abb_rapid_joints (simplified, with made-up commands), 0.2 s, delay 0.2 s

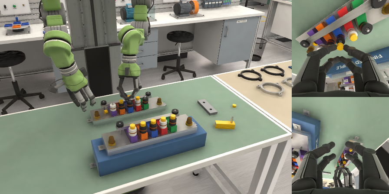R joints 2 -26 83 52 78 -153 -133, 445 -157 168, -9 23 -97, -94 -35 0, 26, tips 18 -21 147, 18 21 146, -18 21 147, -18 -21 147. L joints -28 -47 68 88 39 -115 -53, 375 39 116, 22 -12 -97, 50 87 0, 13, tips 18 14 146, 18 -16 146, -18 -7 146, -18 5 146. Torso joints 770. Base. Camera 1269 -233 680, -79 31 -52, 37 93 0
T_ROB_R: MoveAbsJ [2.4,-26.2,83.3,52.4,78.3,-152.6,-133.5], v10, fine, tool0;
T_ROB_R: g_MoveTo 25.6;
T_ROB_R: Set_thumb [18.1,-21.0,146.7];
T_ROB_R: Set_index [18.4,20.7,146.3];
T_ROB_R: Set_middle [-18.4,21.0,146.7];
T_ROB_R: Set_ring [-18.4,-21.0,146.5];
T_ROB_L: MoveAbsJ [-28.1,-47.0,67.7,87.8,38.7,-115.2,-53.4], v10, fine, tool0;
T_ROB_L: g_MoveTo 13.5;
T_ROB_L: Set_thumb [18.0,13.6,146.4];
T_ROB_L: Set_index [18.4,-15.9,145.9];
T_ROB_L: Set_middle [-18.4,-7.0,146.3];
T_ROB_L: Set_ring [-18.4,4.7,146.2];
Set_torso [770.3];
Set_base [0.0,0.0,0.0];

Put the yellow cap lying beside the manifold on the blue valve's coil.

T_ROB_R: Set_thumb [18.1,-20.4,146.7];
T_ROB_R: Set_index [18.4,20.6,146.3];
T_ROB_R: Set_middle [-18.4,20.6,146.6];
T_ROB_R: Set_ring [-18.4,-20.3,146.5];
T_ROB_L: MoveAbsJ [-27.8,-47.0,67.3,87.9,38.5,-114.8,-54.0], v10, fine, tool0;
T_ROB_L: g_MoveTo 0.0;
T_ROB_L: Set_thumb [18.1,7.2,143.7];
T_ROB_L: Set_index [18.4,-7.7,142.9];
T_ROB_L: Set_middle [-18.4,1.6,142.9];
T_ROB_L: Set_ring [-18.4,-3.9,142.0];
Set_base [0.0,0.2,0.0];
